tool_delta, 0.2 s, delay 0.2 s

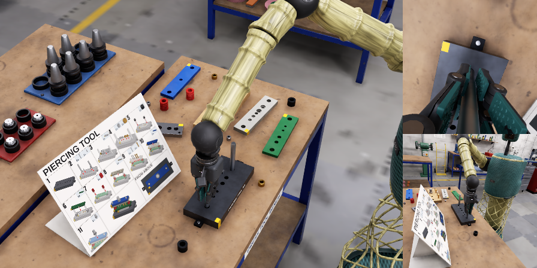R 14 1294 1122, 0 100 0, -88 0 48, 12. Base. Camera 1387, 0 68 73, 100 0 0

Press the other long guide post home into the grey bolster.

R499501501500500500488 B500500500
